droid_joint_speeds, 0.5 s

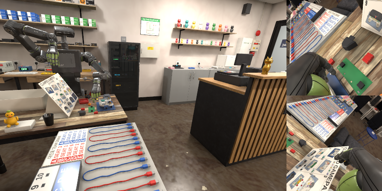R joints 142 24 -114 116 96 -69 87, 424 -44 1107, 0 0 -100, 100 0 0, 96, tips 15 -12 123, 21 106 124, 4 106 125, -13 107 122, -28 104 102. L joints 42 33 -36 86 41 -69 11, 592 216 814, 0 1 -100, -95 30 0, 33, tips 15 -11 125, 15 -75 125, 6 -43 74, -10 -40 66, -21 -39 59. Torso joints 379. Base. Camera 1747 137 1244, -86 40 -32, 41 91 4

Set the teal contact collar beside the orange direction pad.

[0.00, 0.00, 0.00, 0.00, 0.00, 0.00, 0.00, 0.00, 0.000, 0.000, 0.000, 0.000, 0.000, 0.000, 0.000, 0.000, 0.000, 0.000, 0.000, 0.000, 0.000, 0.000, 0.000, -0.06, 0.22, 0.07, 0.03, 0.47, 0.08, -0.58, 0.76, 0.000, -0.006, 0.000, 0.000, 0.011, -0.002, 0.000, 0.000, 0.000, 0.000, 0.000, -0.001, -0.001, 0.002, 0.001, 0.000, 0.000, 0.000, 0.000]
